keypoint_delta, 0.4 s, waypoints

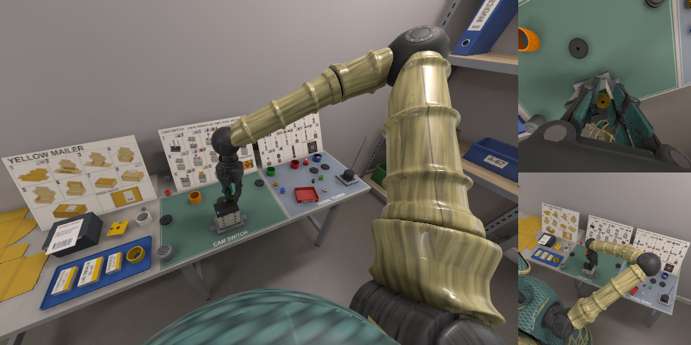R -100 502 442, -1 100 -1, 97 1 -24, 23. Base. Camera 637, 0 66 75, 100 0 0

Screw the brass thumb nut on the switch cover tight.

R506499494526501525477500479 B500500500
